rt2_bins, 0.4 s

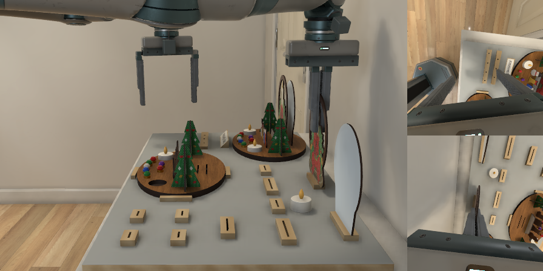R 807 -315 135, 0 0 -100, -91 42 0, 3. L 649 122 136, 0 0 -100, 98 -17 0, 128. Camera 247 -1041 343, 39 89 -24, 92 -40 -2

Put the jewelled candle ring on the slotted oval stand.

0 123 133 149 128 128 128 254 128 128 128 128 128 128 1
